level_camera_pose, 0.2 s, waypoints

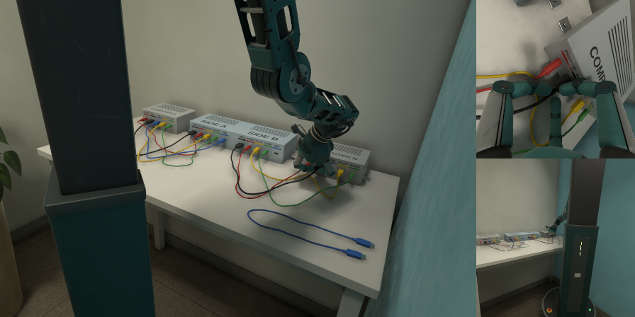R 270 418 835, 30 85 44, 95 -29 -8, 16, tips 0 -17 136, 14 8 136, -14 8 136. Base. Camera 454, 2 43 90, 100 -5 0
R568604459530585544595471492016t500500500i500500500m500500500 B500500500

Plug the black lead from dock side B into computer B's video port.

R567605459530585544595471492021t500497501i502502501m499501500
